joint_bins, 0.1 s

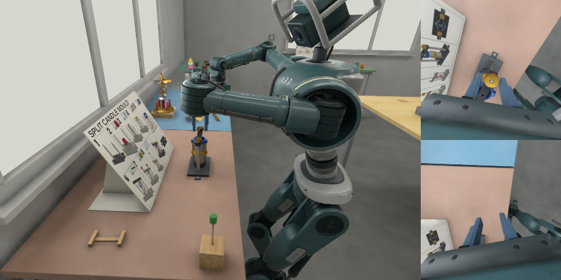R joints 125 67 -124 120 -79 82 115, 380 -296 173, -1 0 -100, -92 -39 0, 38. L joints 94 1 -92 84 94 -88 -169, 418 -82 158, 1 -1 -100, -95 -31 -1, 38. Torso joints 426. Base. Camera 216 826 558, 15 -89 -44, -98 -18 2

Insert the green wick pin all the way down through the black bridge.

127 128 127 128 127 127 128 88 128 128 127 128 128 129 148 100 130 128 128 128
